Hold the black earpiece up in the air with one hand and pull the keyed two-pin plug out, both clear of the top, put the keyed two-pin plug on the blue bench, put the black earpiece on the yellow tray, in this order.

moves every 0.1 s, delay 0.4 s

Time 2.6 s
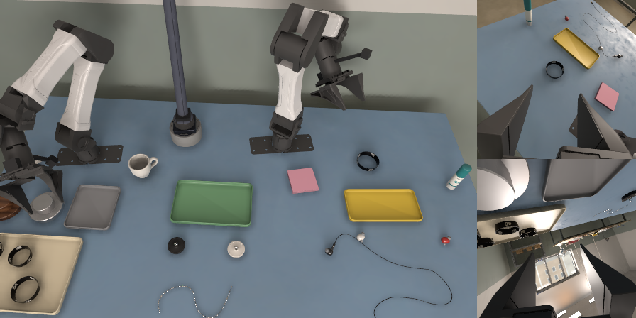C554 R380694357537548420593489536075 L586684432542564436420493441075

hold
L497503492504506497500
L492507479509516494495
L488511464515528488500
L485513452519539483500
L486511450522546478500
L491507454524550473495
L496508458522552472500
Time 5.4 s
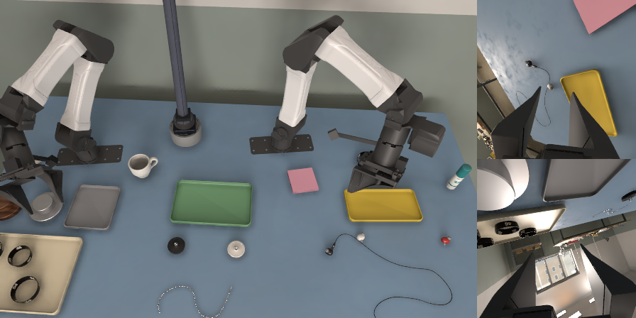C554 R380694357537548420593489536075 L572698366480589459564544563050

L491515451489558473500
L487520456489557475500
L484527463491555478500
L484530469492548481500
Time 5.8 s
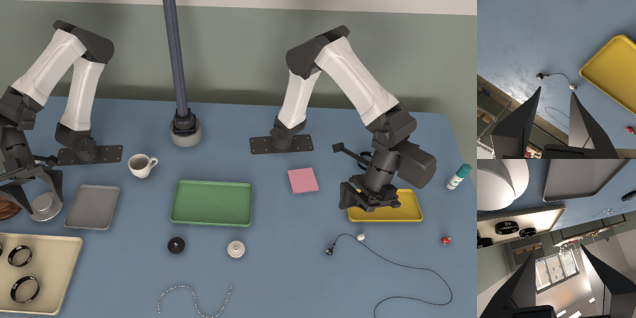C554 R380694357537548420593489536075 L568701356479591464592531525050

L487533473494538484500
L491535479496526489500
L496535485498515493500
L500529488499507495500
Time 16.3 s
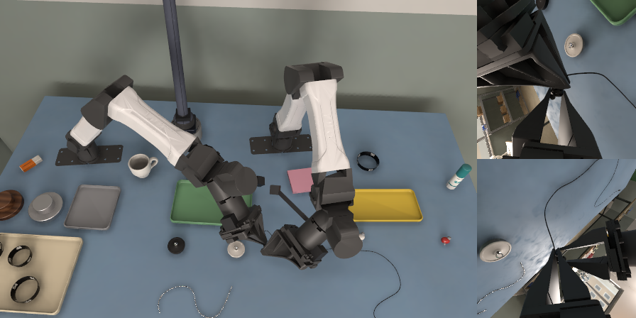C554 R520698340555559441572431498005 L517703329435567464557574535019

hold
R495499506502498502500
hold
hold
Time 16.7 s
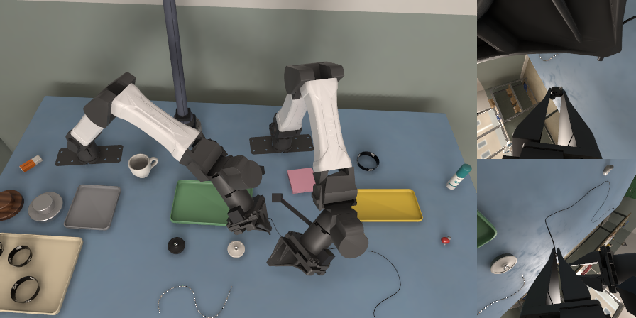C554 R525700352561563452572431502005 L521701320441565452561575526019

hold
hold
R494501491497494505500 L519500508504492497500
R491504478494490510500 L533501522510486495500
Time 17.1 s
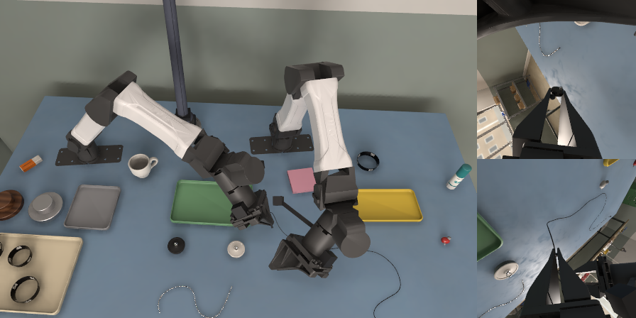C554 R525700353561564454573432502005 L521701319442564451562575524019

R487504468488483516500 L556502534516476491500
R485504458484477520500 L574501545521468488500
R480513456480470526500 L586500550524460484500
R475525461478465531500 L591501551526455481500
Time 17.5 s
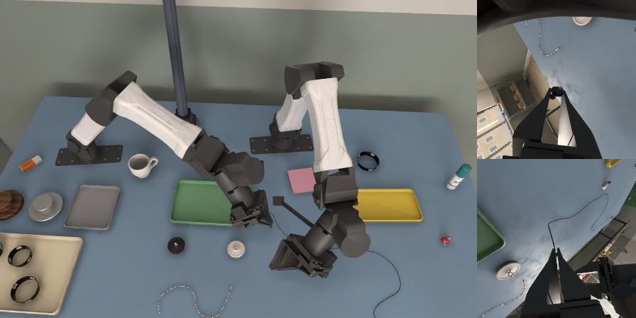C554 R524701353561565454574432502005 L521701319442565450562575525019

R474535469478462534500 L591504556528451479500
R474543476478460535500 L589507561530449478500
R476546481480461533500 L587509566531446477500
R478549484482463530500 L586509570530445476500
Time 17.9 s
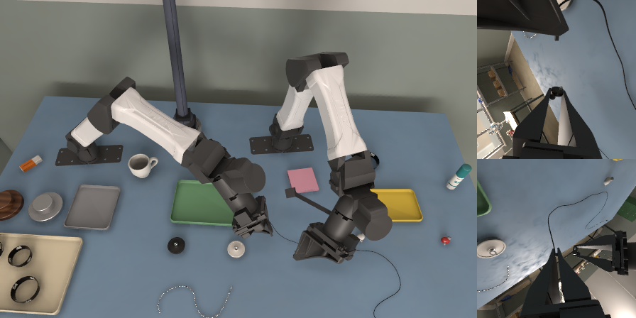C554 R522696341561564453578443525005 L542701328463576447558563551019

R481552486484467526500 L583508573530444474500
R484554488486471522500 L579509576529444473500
R488549489489477516500 L572515578530446473500
R491547492492483511500 L565522577530450474500
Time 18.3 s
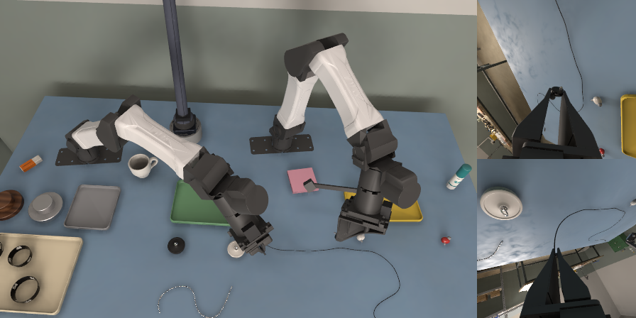C554 R518703332558569457576473559005 L566702341501591458537539584019

R493543494 L557525567525457476500
R495538495 L550527553519465478500
R497529495 L537530538514478485500
L525528524508489491500
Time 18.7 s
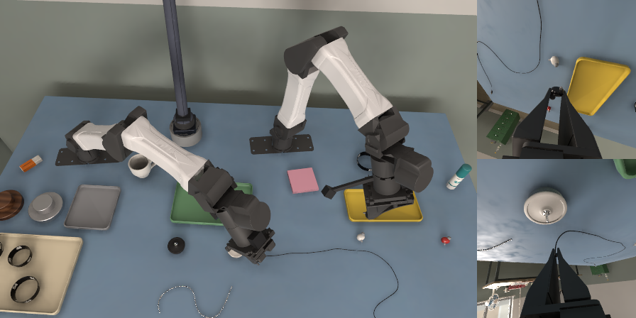C554 R514712330554574461564493576005 L585705355531594485503515599019

L518520512504496494500
R499520495500499501500
L509509503
hold
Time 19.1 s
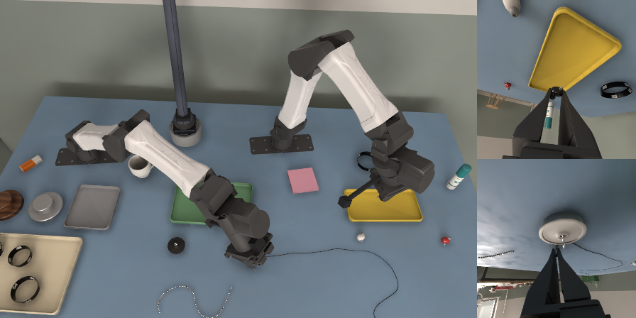C554 R513719330553576463558500582005 L598712372547586518469497595019

R499521495
R498522497501499502500 L502508506503500500500
R497524499 L501507507
R497525500 L500507508504500501500
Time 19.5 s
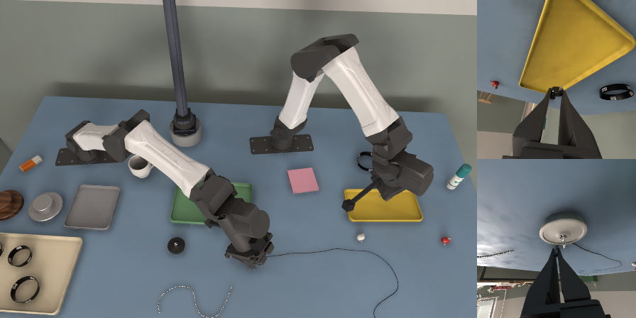C554 R513719330553576463557500582005 L601714373550585519467498594019

R497524500501499503513
R497518499501499502500
R501511503 L500508507
R500508502 L500512508
R501503502501499501500 L499518509504500502500
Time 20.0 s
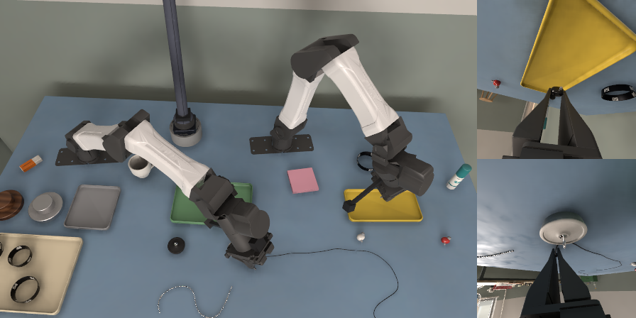C554 R512719329553576462558501582017 L601714373550585519467499594019

R502486501500499499500 L499523509
R501468502499499498505 L499526508
R493459510500498499500 L501526506
R486452518501498501510 L502523504
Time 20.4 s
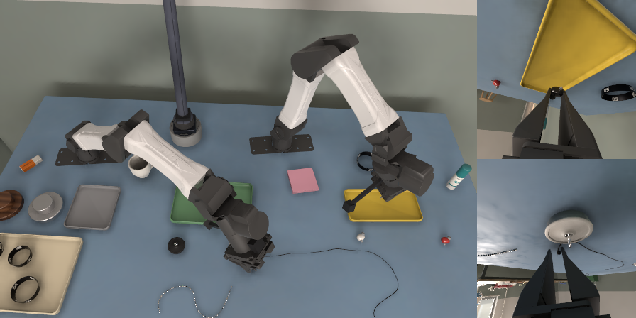C554 R512718329553576462557501582018 L601715373550585519467498594019

R480446525501498500500 L503520503502500499500
R478442529499498498510 L503518503
R480446527498498496500 L503517503
R485456523497498495500 L503515503
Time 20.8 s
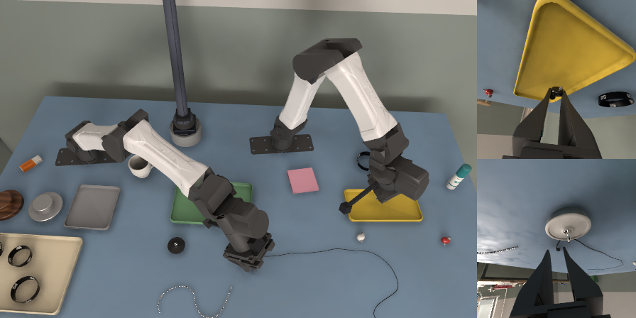C554 R512715330552576463557501582033 L600720375548585521467495594019

R492470516
hold
L501514504
R503491504
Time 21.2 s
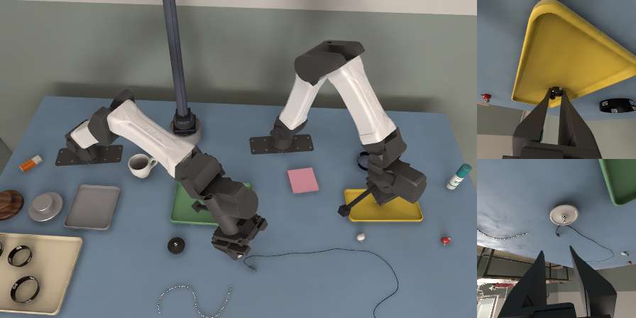C554 R505702336553576463557501582043 L600722375549585521467496594019

hold
hold
hold
hold
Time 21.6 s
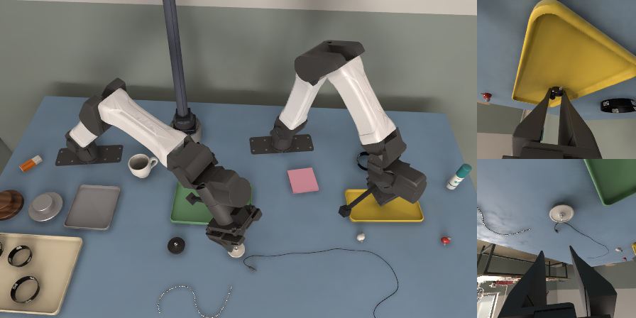C554 R503700338554576463556501583043 L601722374549585521467496594019

hold
L500504504502500501510
L501496503501500500500
L502490501500500500500
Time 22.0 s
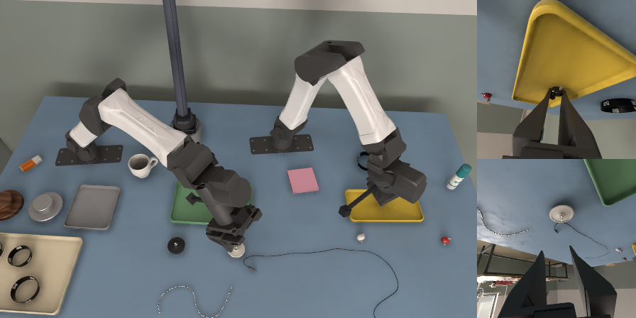C554 R503700338554576463556501583043 L601722374549584521467496594019

L503485499499500499500
L502476497498500498500
L500464494497499497504
L495451491496499496500
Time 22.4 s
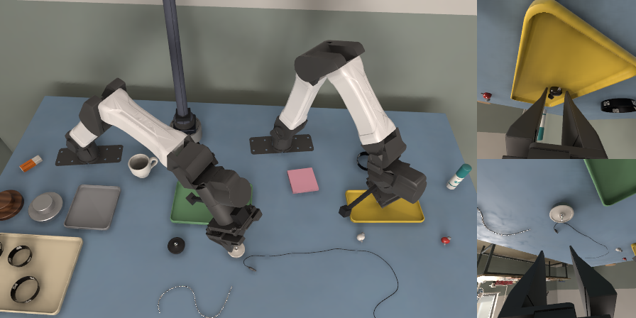C554 R503700338554576463556501583043 L601722374550584521467496594029

L488441490496498496510
L480440490
L472446492499498498511
L470458496501498499500
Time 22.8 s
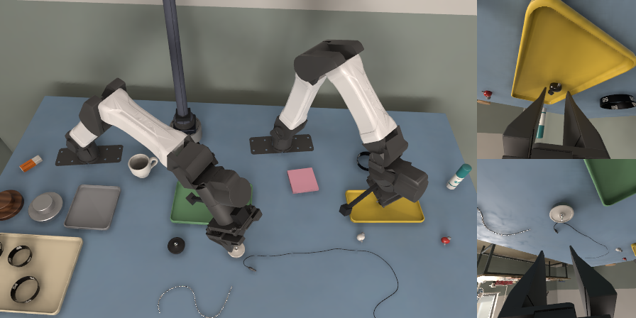C554 R503700338554576463556501583043 L601719374550584521467496594033

L472468501
L479478504
hold
hold
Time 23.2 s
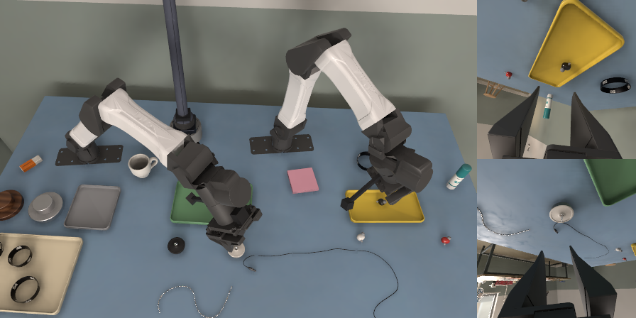C554 R503700338554576463556501583043 L596703368552584516468502595054

hold
hold
hold
hold
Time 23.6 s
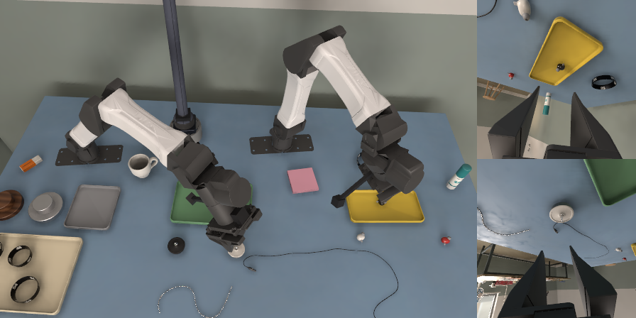C554 R503700338554576463556501583043 L590701369550585519467498594054

hold
hold
hold
hold
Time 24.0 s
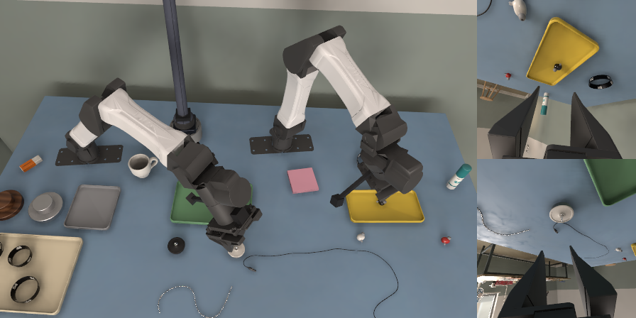C554 R503700338554576463556501583043 L590701370549585520466497594054

hold
hold
hold
hold
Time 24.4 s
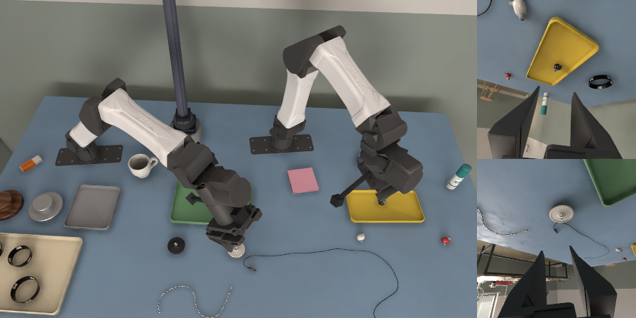C554 R503700338554576463556501583043 L590701370549585520466497594054

hold
hold
hold
hold
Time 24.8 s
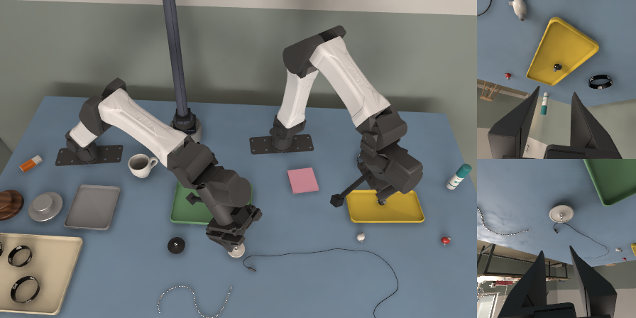C554 R503700338554576463556501583043 L590701370549585520466497594054

done
